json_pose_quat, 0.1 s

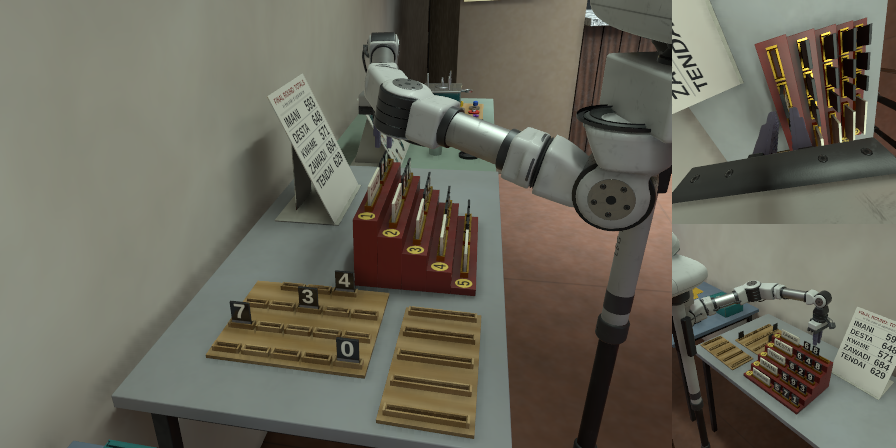R 541 -560 248, 0 -1 -100, -97 26 0, 17. Base. Camera 627 780 664, 3 -90 -43, -100 -1 -4
{"arm": {"position": [0.541, -0.560, 0.248], "rotation": [0.003, 0.609, -0.793, 0.004], "gripper": 0.017}, "base": [0.000, 0.000, 0.000]}

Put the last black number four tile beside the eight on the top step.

{"arm": {"position": [0.559, -0.546, 0.276], "rotation": [0.016, 0.549, -0.836, 0.014], "gripper": 0.026}}
